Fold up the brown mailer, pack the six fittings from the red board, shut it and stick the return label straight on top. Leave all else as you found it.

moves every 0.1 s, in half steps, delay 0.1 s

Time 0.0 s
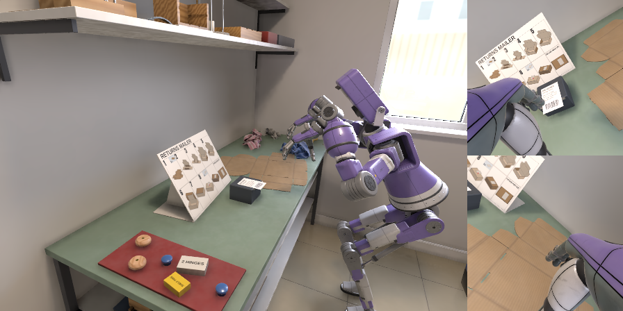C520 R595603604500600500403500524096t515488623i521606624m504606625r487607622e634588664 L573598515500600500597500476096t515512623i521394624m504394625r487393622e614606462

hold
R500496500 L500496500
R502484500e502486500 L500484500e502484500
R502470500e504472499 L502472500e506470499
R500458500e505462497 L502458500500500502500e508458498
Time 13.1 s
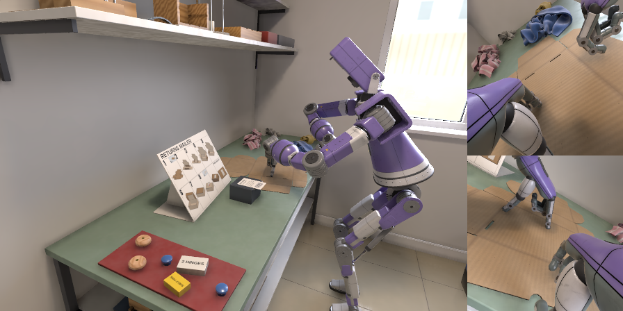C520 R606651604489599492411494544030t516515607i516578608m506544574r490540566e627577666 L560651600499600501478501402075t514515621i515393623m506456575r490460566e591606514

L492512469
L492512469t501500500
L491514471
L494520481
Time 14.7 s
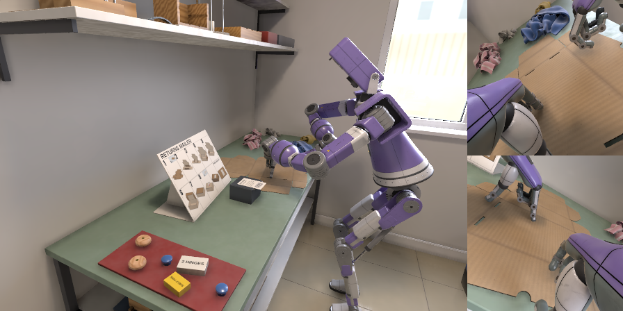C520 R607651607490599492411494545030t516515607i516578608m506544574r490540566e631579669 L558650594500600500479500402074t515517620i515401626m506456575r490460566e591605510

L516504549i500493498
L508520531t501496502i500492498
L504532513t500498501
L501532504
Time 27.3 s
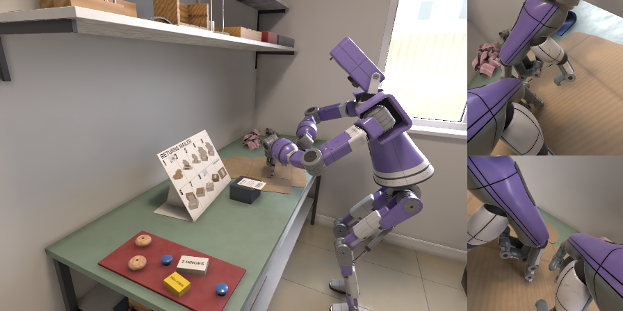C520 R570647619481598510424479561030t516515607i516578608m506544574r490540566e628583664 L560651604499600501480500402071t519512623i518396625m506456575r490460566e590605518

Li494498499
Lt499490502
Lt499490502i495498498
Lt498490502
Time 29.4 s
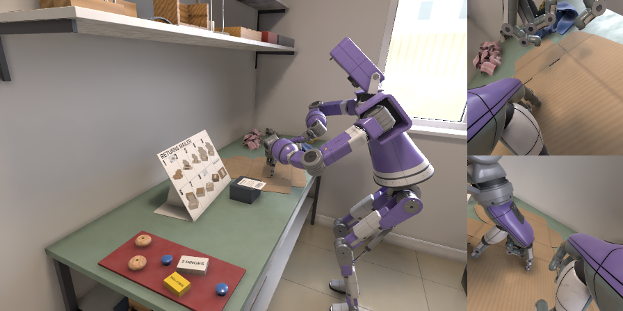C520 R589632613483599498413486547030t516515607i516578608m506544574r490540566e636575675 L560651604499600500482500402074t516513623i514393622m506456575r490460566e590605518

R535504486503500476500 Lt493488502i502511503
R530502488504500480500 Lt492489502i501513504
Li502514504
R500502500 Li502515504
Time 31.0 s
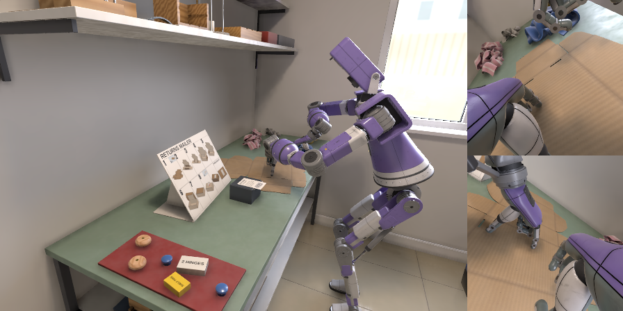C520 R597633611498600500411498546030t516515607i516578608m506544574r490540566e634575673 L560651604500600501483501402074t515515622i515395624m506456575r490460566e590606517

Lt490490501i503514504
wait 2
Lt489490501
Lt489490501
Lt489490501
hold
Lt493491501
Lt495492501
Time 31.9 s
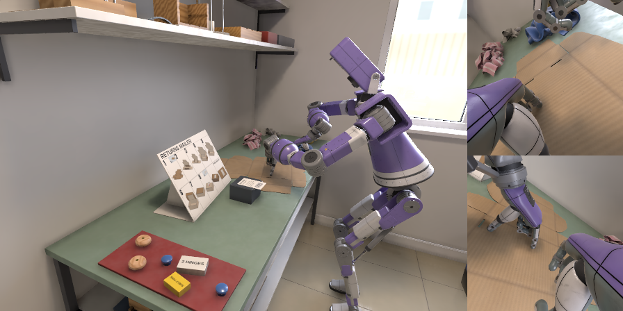C520 R597633611498600500411498546030t516515607i516578608m506544574r490540566e634575673 L560651604500600502483502402073t511514621i515396624m506456575r490460566e590606517

Lt496492501
Lt500493501
Li502513503
Lt503494502
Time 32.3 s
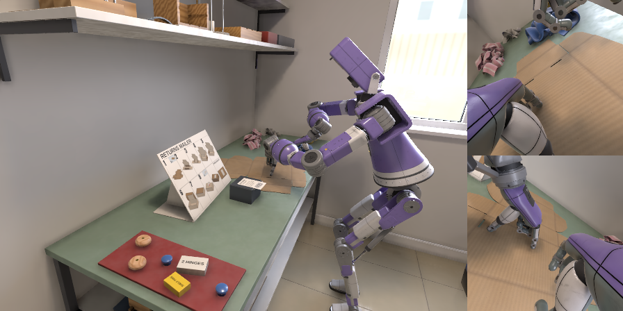C520 R597633611498600500411498546030t516515607i516578608m506544574r490540566e634575673 L560651604500600502482502402073t513514620i516396624m506456575r490460566e590606517

hold
Lt504494502
Lt499493502
Lt499493502
Lt502494502
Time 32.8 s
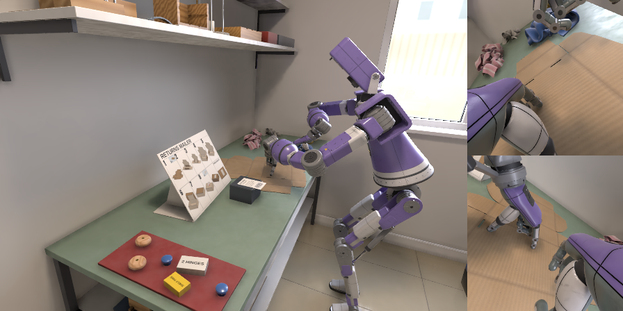C520 R597633611498600500411498546030t516515607i516578608m506544574r490540566e634575673 L560651604500600503481502402073t514514620i516396624m506456575r490460566e590606517

Lt503494502i501513503
Lt500494502
hold
Lt499494502
Lt499494502
Lt500494502
Lt501494502
Lt499494502
Li501513503
Lt500494502
Lt499493502
hold
Lt501494502
Lt500494502
hold
hold
Lt499493502
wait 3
Lt500494502
Lt501494502
hold
Lt503494502
Lt499493502
Lt500494502
Lt498493502
hold
Lt501494502
hold
Lt500494502
hold
Lt503494502
Lt499493502
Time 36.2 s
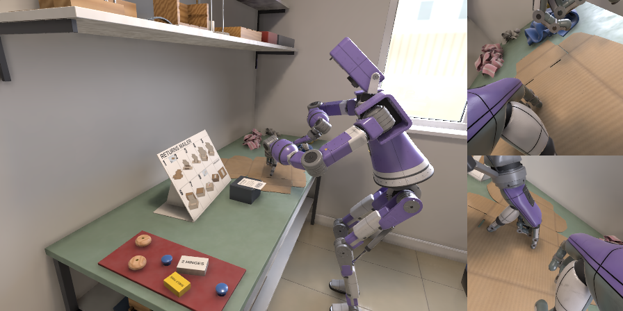C520 R597633611498600500411498546030t516515607i516578608m506544574r490540566e634575673 L560651604500600502481502402073t514514620i515396624m506456575r490460566e590606517

Lt500494502
R503510501 Lt498493502
R516544499496498499500e514520504
R531578498492494502500e530538509 Lt501494502
R534594500489490512500e547550514
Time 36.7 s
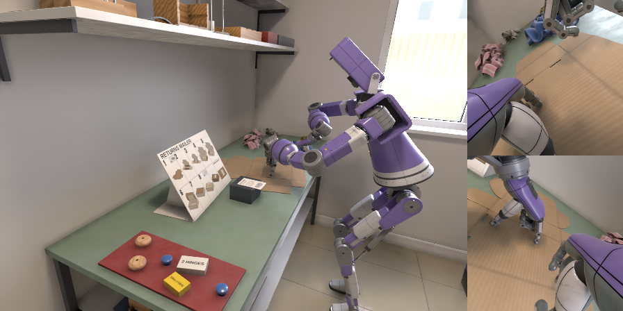C520 R600639610498600498411499545030t516515607i516578608m506544574r490540566e635577673 L560651604500600502481502402073t514514620i515395624m506456575r490460566e590606517

R530588501489490516500e554550516 Lt500494502
R519554500491492511500e537530511
Lt503494502
R498502501 Lt499493502i501513503
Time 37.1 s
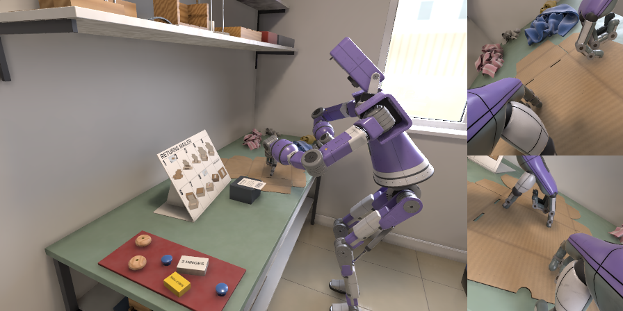C520 R605653610490599491408494540030t516515607i516578608m506544574r490540566e644586676 L560651604500600503481502402073t514514620i515396624m506456575r490460566e590606517

Lt500494502
Lt498493502
hold
R496508501 L498528492t501494502
R494516502 L494528494494496500500
R488516502 L496528493t499493502
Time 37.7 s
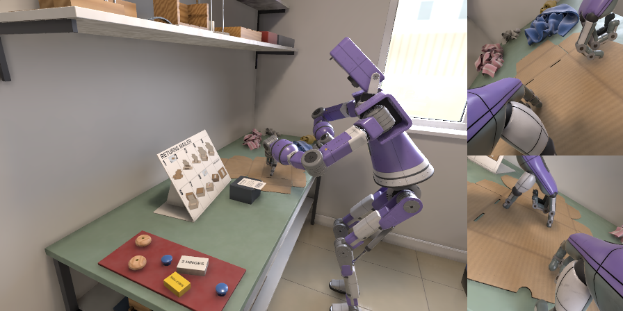C520 R605654610490599491409494540030t516515607i516578608m506544574r490540566e645586676 L560651604500600503481502402073t514514620i516396624m506456575r490460566e590606518

R478510503 L501528491i499513503
R473504507 L509528489t503494502
R473504507 L513528489t499494502i499513503
R475506508 L513528489t502494502
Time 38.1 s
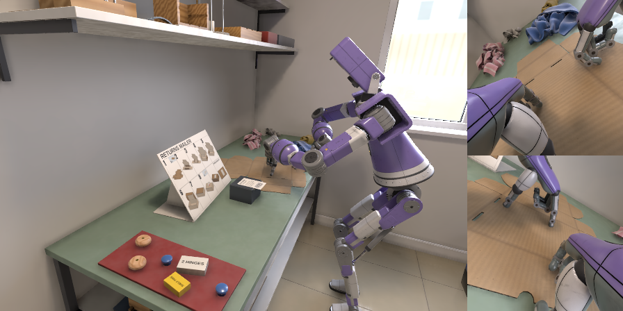C520 R602655610491599491408495539033t515513608i516578608m506544574r490540566e644586676 L561651604499600502483502402073t511513620i514395624m506456575r490460566e591606516

Rt502504499 Lt504494503
R482508508 L506526492t503494503
Rt503506499 Lt506495503i505513504
Rt503507498 Lt505494503
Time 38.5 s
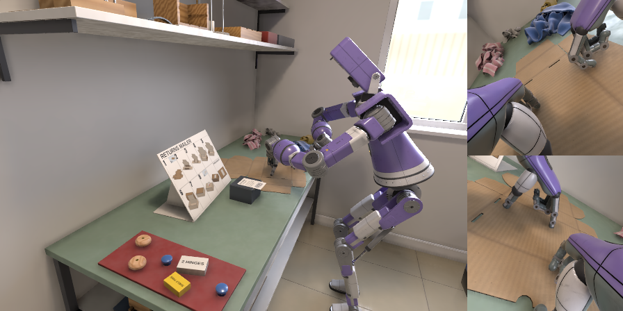C520 R602654610492599490408496539035t514511608i516578608m506544574r490540566e644585676 L562652604498600502483502401072t507513620i511395623m506456575r490460566e591607516

Rt503508498 Li506513504
Rt503509498 Lt504494502i507513504
Rt503508498 Li507512504
hold
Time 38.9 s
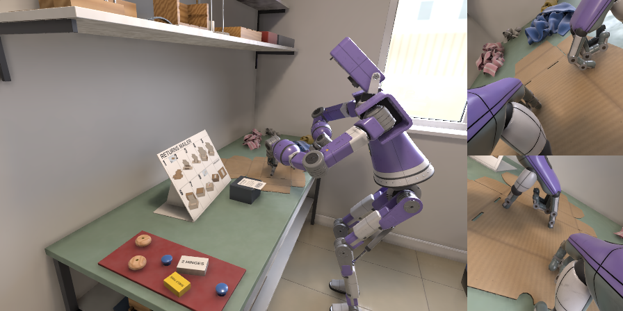C520 R601655610491599490408496539032t515514607i516578608m506544574r490540566e644585676 L562651604498600502484502401070t508512621i513397624m506456575r490460566e591607516

R483502506t503508498 Lt505496502i506512503
R483498506 Lt504496502i506511503
R483494506t502508497 Lt506496502i506511503
R483490506e491490499 Li506511503
R481482506 Li506511503
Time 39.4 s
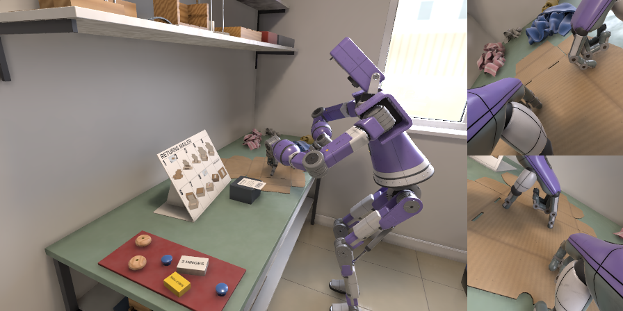C520 R601654611491599491408495539031t516515608i516578608m506544574r490540566e644585676 L561651604499600503484503401070t509512621i515398625m506456575r490460566e591607515

R480476504501502504500t502507496 Lt502496502
R488476502501502504500t500499500 Lt502496502
R490470503t499495502 Lt502496502
R485466505501500504500t498494502 Lt506496502
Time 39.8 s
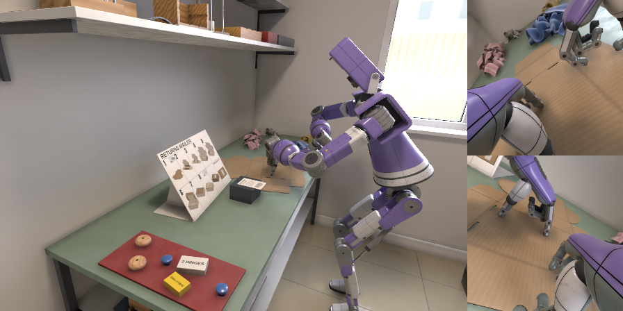C520 R598649611488599492409492540025t517521605i516578608m506544574r490540566e643582677 L561651604499600503484503401070t511512621i517398625m506456575r490460566e591607516

R477466506504500505500 L504530492i503510502
R468466506504500505500e485476499 L500530494t503496501
R462468506502500506500e485474499 L496530495t505496501i502510502
R453472511502504506500e486480496 L496530495t501495501
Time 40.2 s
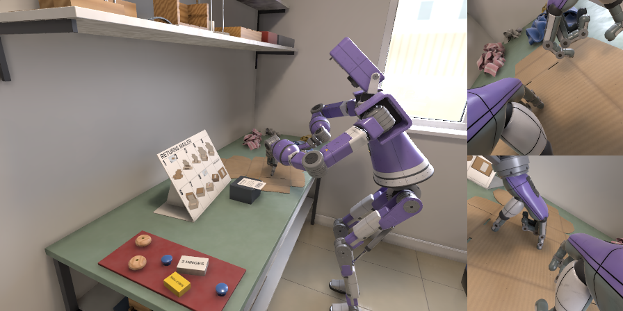C520 R593641612484599494409488540030t516516607i516578608m506544574r490540566e641578677 L561651604499600503483503401070t512513621i518399625m506456575r490460566e591606516

R446480516502510506500e485490492 L494530494t504495502
R442492517503516503500e476494485 L494530494t498495502
R440498517505516503500e470498478 L494530494t498495502i498510502
R442510515509516501500e468506475 L494530494t499495501
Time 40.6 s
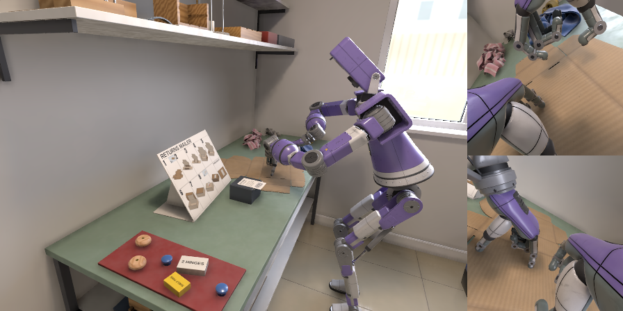C520 R582638615481598497413484547030t516516607i516578608m506544574r490540566e636576674 L560651604500600503483503402070t515513621i520399625m506456575r490460566e590606517

R446524516509518501500e467514469 L494530494t497495501i496510502
R454536513508518499500 Lt498495501i496510502
R464544512508516499500 Li495510502
R475536508506512500500
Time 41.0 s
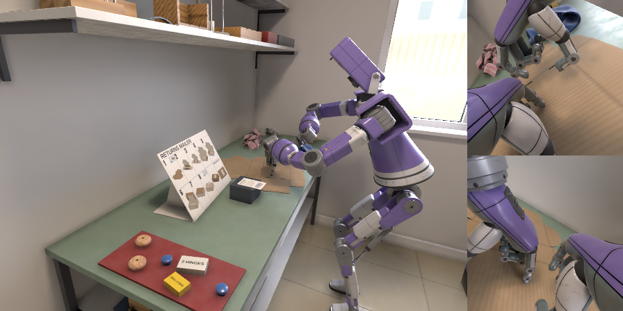C520 R572643618481598506420481556030t516516607i516578608m506544574r490540566e630580667 L560651604500600503482503402070t515513621i520399625m506456575r490460566e590606517

R483528506506508500500 Li494510501
R490516503 Lt499495501
L492530494i495510501
Lt500495502i495510502
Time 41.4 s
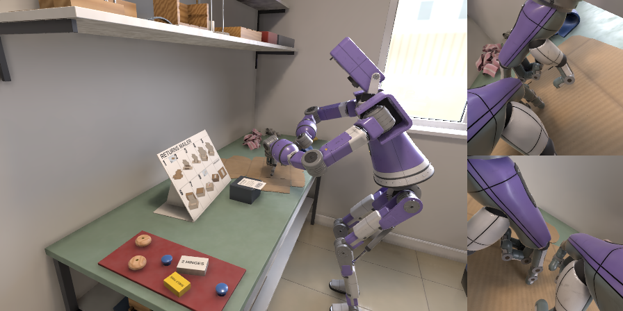C520 R569647619481598510422479559030t516516607i516578608m506544574r490540566e628582665 L560651604500600503482503402070t515513621i519399625m506456575r490460566e590606517

Lt498495502
Li494510502
Lt501495501i494510501
Lt497494501i493509501
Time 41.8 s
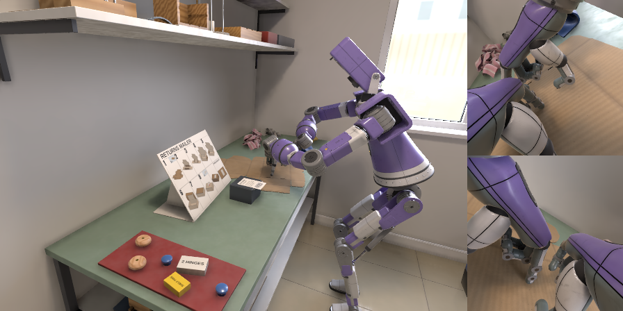C520 R569648619481598510422479559030t516516607i516578608m506544574r490540566e628582665 L560651604500600503481503402071t516513621i517399625m506456575r490460566e590606518

R496496501 Lt498495501
R504466499496492499500 Lt499495502i493509501
R513434496491484499500e518456536 Lt497494501
R533432491489482499500e526454540 Lt501495502
R550444486489480499500e533466537 Lt497494501i497509501
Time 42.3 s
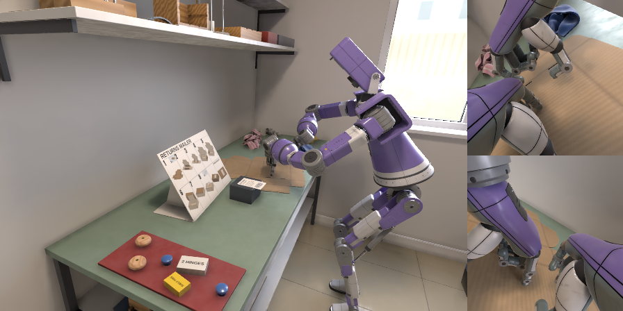C520 R572638618480598505418481554030t516516607i516578608m506544574r490540566e632575671 L560651604500600502481502402071t516513621i513399625m506456575r490460566e590606518

R568470482491482497500e536484532 Lt498494501
R576492481494484494500e533500523 Lt497494501
R564504483498490488500e514500510 Lt499495502i498510502
R546504487501496483500
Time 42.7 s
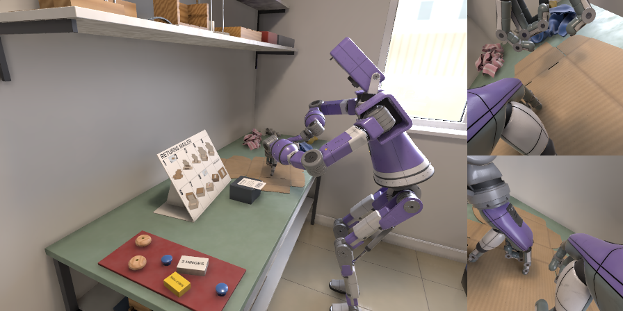C520 R585632615482598498412485546030t516516607i516578608m506544574r490540566e637574676 L560651604500600503482502402071t516513621i513399624m506456575r490460566e590606518

R536504488501498479500 Li499510502
R535504491501498479500 Lt497494501
R520502496 Lt497494501i499510502
R504502499500500494500
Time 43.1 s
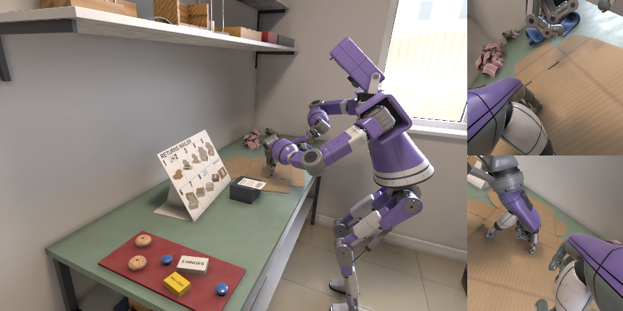C520 R595632612495600498410496543030t516516607i516578608m506544574r490540566e637573675 L560651605500600502482502402071t516514622i514399625m506456575r490460566e590606518

Li499510502
hold
Lt501495502i499510502
Lt498495502
L496530493494498500500t496494502i499510502
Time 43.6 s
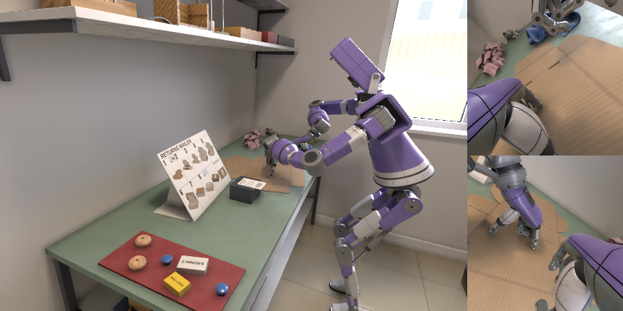C520 R596632612497600498410498543030t516516607i516578608m506544574r490540566e636573675 L560651605500600503482502402071t516513621i515399625m506456575r490460566e590606518

Lt497494501i499510502
L495530491t497494501
Lt501495501
Lt497494501
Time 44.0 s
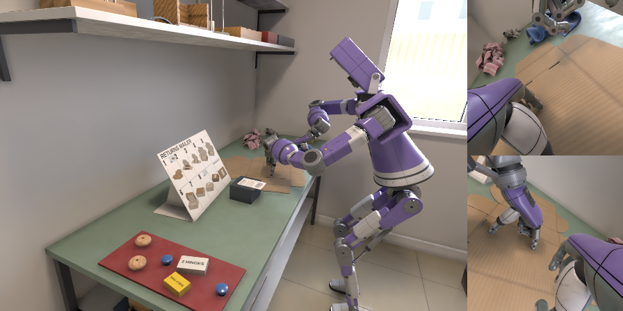C520 R596633612497600498410498543030t516516607i516578608m506544574r490540566e636573675 L560651605500600502482502402071t516513621i515399625m506456575r490460566e590606518

hold
Lt497494502
Lt501495502
Lt499495502i500510502
Lt497494501
hold
Lt501495501
L496530493t498495501
hold
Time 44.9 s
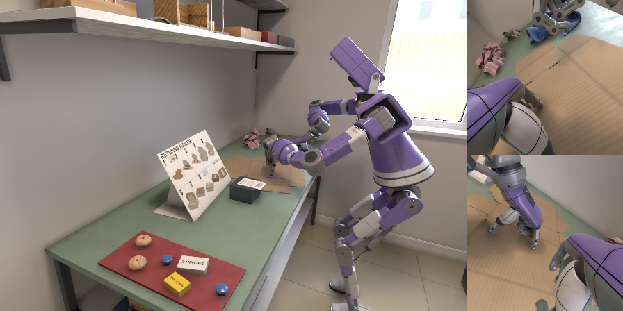C520 R596633612497600498410498543030t516516607i516578608m506544574r490540566e636573675 L560651605500600503483503402071t516513621i516399625m506456575r490460566e590606518

Lt496494501
Lt498494502
Lt496494502i499510502
Lt499495502
Lt497494501
Lt499494501
Lt497494501
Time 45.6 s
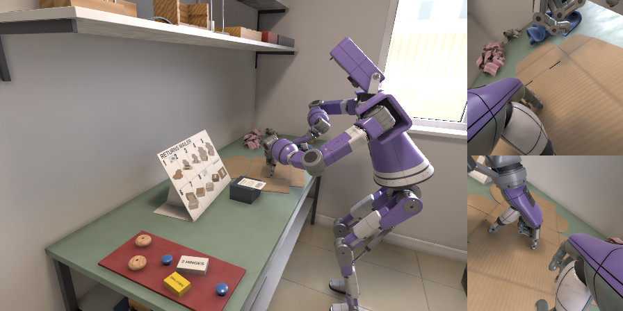C520 R596633612497600498410498543030t516516607i516578608m506544574r490540566e636573675 L560651605500600503483503402071t516513621i516399625m506456575r490460566e590606518

Lt498494501
Lt497494502
Lt496494502
Lt501495502
Lt497494501
Lt498494501
Lt496494501i498510502
Lt499495502
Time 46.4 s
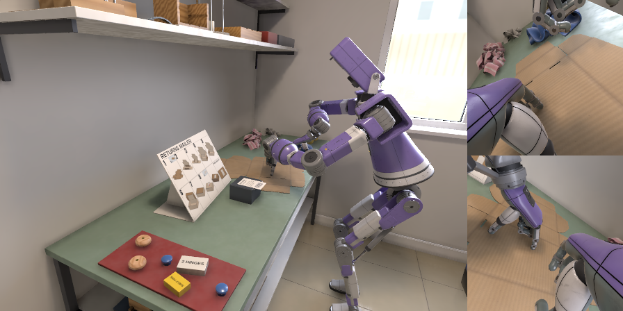C520 R596633612497600498410498543030t516516607i516578608m506544574r490540566e636573675 L560651605500600503483503402071t516513621i515399625m506456575r490460566e590606518

hold
Li499510502
Lt497494501
Lt498494501
Lt501495501
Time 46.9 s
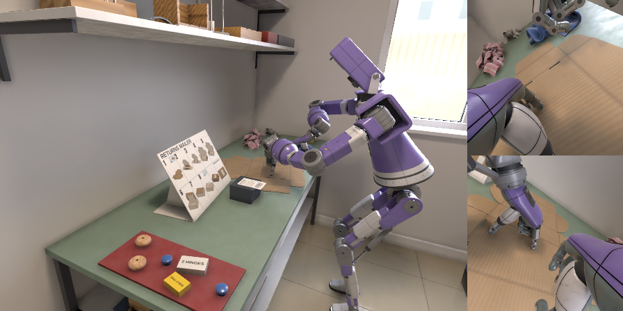C520 R596633612497600498410498543030t516516607i516578608m506544574r490540566e636573675 L560651605500600502482502402071t516514621i515399625m506456575r490460566e590606518

Lt497494501
Lt498494502
Lt497494502
Lt499494502
Lt502495501
Lt498494501
Lt497494501
Lt499494502
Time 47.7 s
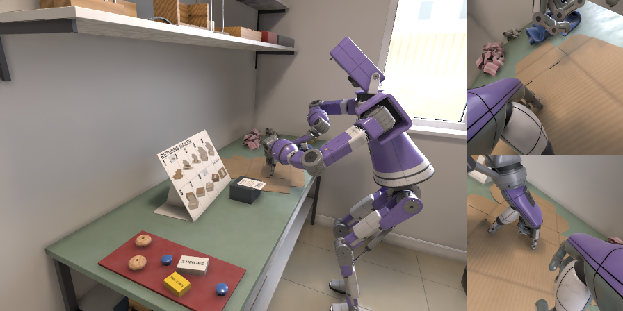C520 R596633612497600498410498543030t516516607i516578608m506544574r490540566e636573675 L560651605500600503483503402071t516514621i515399625m506456575r490460566e590606518

Lt497494502
Lt501495502
Lt497494502
Lt498494501
Lt501495501
Lt497494501
hold
Lt502495502
Lt497494501
Lt498494501
Lt501495501
Lt497494501
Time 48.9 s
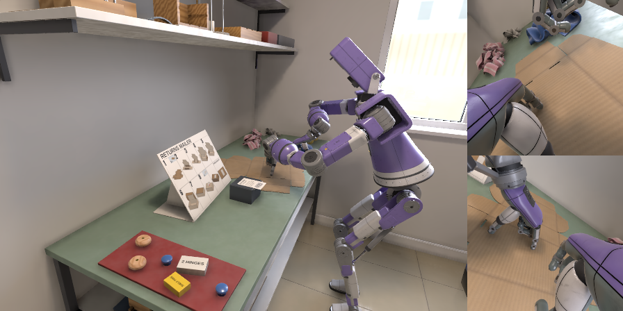C520 R596633612497600498410498543030t516516607i516578608m506544574r490540566e636573675 L560651605500600502482502402071t516514621i515399625m506456575r490460566e590606518

hold
Lt499494502
Lt499494502
hold
R508530499497498503500
R524568496494496506500e523538505 Lt497494501
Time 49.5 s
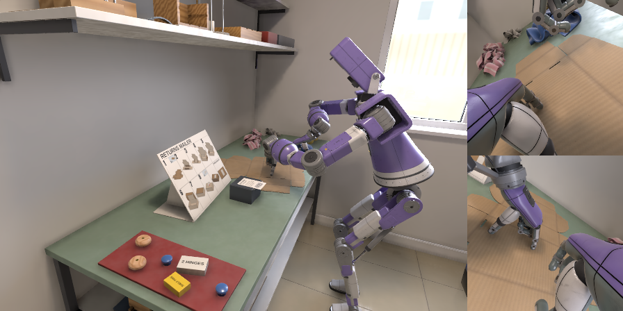C520 R596633612497600498410498543030t516516607i516578608m506544574r490540566e636573675 L560651605500600503482503402071t516513621i515399625m506456575r490460566e590606518

R532590496492494509500e531550505 Lt499495502
R528592497491494511500e537554505 Lt499495501
R518568498492496509500e528540503 Lt497494502
R508532499e515518501 Lt499494502
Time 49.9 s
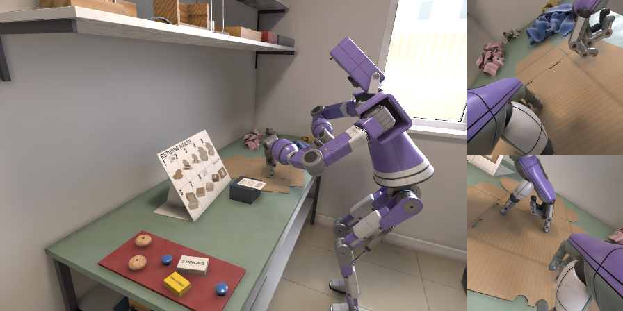C520 R603652610490599492408494540030t516516607i516578608m506544574r490540566e643585676 L560651605500600503483503402071t516513621i515399625m506456575r490460566e590606518

R498506501 Lt497494501
R496502501 Lt502495501
Lt498494501
Lt497494502
Lt499494502
